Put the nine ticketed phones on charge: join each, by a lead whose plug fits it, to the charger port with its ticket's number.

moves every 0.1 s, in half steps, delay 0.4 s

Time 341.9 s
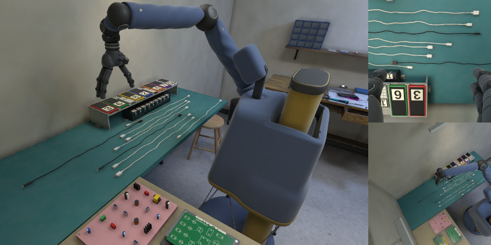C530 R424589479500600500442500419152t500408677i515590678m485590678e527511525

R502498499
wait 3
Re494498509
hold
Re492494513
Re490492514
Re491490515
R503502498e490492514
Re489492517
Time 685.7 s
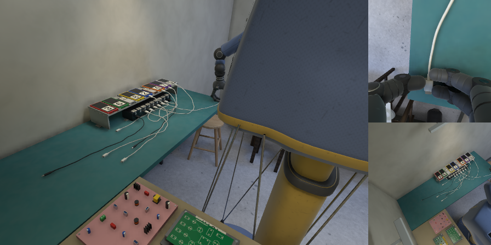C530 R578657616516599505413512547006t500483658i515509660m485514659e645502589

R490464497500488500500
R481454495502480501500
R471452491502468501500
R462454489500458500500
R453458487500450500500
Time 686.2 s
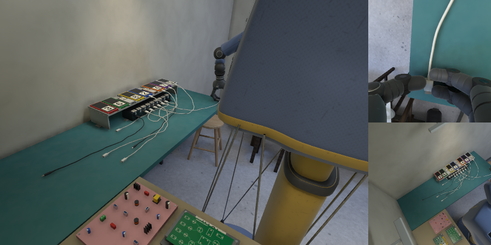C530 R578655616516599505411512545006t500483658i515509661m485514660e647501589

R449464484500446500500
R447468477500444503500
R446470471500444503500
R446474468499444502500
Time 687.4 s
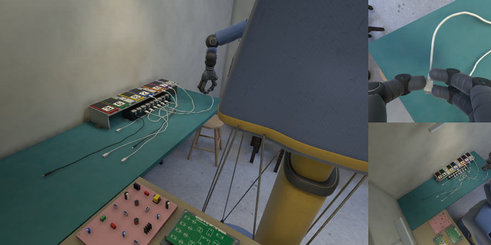C530 R546635602500599514418509443006t500483658i515509661m485514660e642499591

R422490415499470502500e419498519
R421490414499474502500e409498516
R422492412497478500500e403500513
R422492412497484500500e396504507
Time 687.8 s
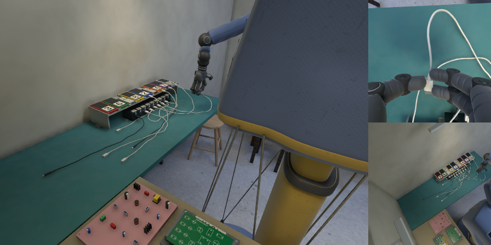C530 R529632586495599513443508418006t500483658i515509661m485514660e629499595

R421494414499488502500e389504502
R417496416499492502500
R415496417
R413498420e377506486
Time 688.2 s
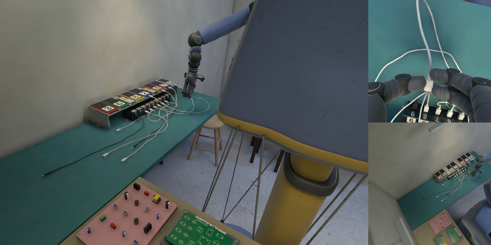C530 R509630565492599511462507408006t500483658i515509661m485514660e600499599

R408500424500502500500
R404502434500508500500
R399508443500514500500
R396514456500518500500e387518461
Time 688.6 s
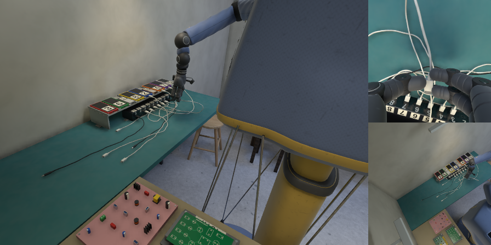C530 R490630547491599510467506406006t500483658i515509661m485514660e572500597

R399520468502520501500e398518460
R412530484502518501500e423526465
R430542494502514501500e442532470
R455548501500510503500e465532479
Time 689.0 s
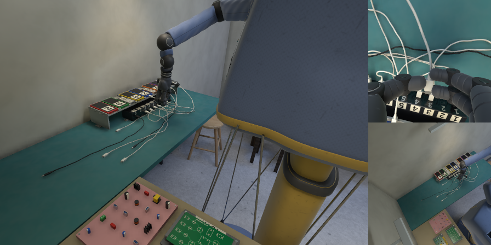C530 R471632535492599510461507408006t500483658i515509661m485514660e550502592

R475548505500506503500
R489536504
R497526500
hold
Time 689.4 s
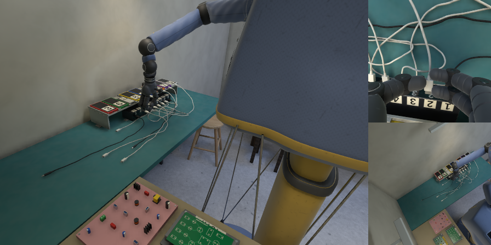C530 R450641531495599512448507415006t500483658i515509661m485514660e528509582

R501502498
hold
hold
hold
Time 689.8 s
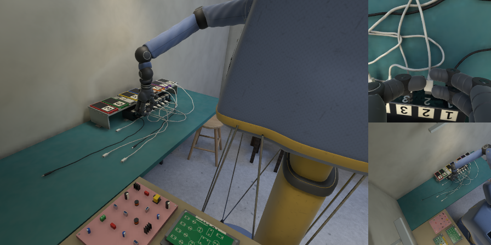C530 R447649532494599512447507416006t500483658i515509661m485514660e527513581

hold
hold
R503496497
hold
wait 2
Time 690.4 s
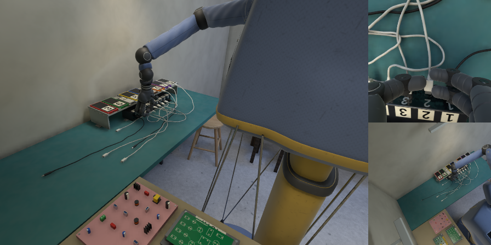C530 R447649532494599512447507416006t500483658i515509661m485514660e527513581

R497500500501500498500
R496502502503500497500
R492504504
R489506504500500497500
R490506502500500497500
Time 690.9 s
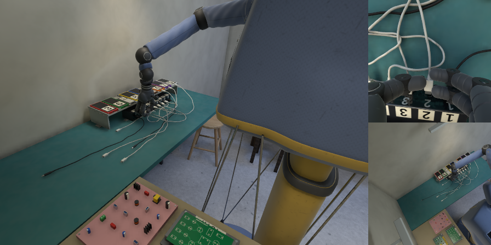C530 R447649532494599512447507416006t500483658i515509661m485514660e527513581

R493502502
R496500502
R497500500
R497500500
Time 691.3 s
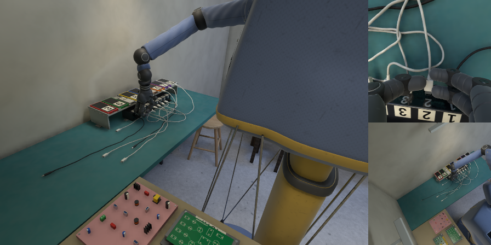C530 R445651534496599513447509416006t500483658i515509661m485514660e524514579

hold
R497496500
hold
R497496500
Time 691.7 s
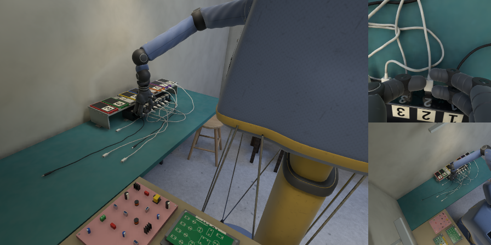C530 R444651534496599513447509416006t500483658i515509661m485514660e524514579

hold
hold
R497496500t500517490i500485491m500486493
R496496499498500499500t500519489i500483490m500484492
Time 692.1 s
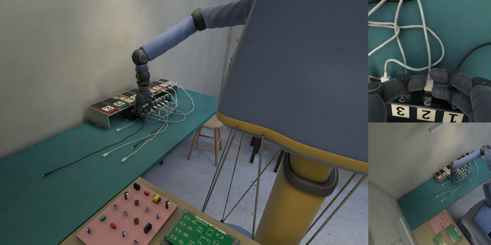C530 R444651534496599513447509416006t500483658i515509661m485514660e524515579

R494496501497500500500t500519488i500483489
R493494502495500503500t500520488i500482489m500483491
R495494503498500499500t500520487
R493496502504500495500i500482488
R492496501503500500500
R490496502497500503500
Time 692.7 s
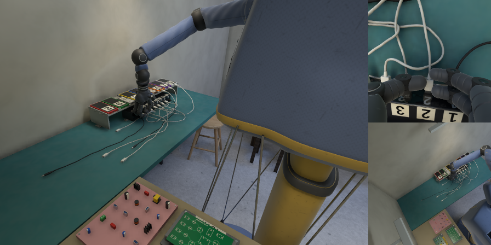C530 R443651535497599512447508416006t500484659i515509661m485514660e524515579

hold
R495496503
hold
hold
